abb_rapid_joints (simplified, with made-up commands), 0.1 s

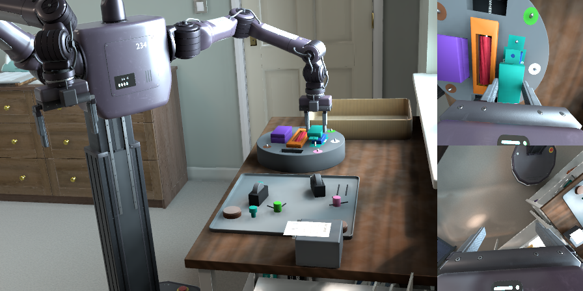R joints -10 134 22 118 -72 41 138, 399 -314 400, 0 0 -100, 0 100 0, 110. L joints 80 109 -104 84 -67 6 10, 215 658 126, 0 -1 -100, 82 57 0, 49. Torso joints 758. Base. Camera 1628 -737 778, -78 53 -33, 58 81 -9
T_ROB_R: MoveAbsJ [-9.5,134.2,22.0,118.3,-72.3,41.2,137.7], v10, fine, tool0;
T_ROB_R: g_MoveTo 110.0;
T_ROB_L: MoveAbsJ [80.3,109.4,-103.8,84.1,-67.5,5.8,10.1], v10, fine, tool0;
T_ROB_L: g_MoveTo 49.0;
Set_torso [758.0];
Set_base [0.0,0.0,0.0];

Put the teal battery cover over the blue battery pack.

T_ROB_R: MoveAbsJ [-9.5,134.2,22.0,118.2,-72.4,41.3,137.6], v10, fine, tool0;
T_ROB_L: MoveAbsJ [80.8,109.1,-105.0,79.5,-66.8,7.3,3.6], v200, fine, tool0;
T_ROB_L: g_MoveTo 39.3;
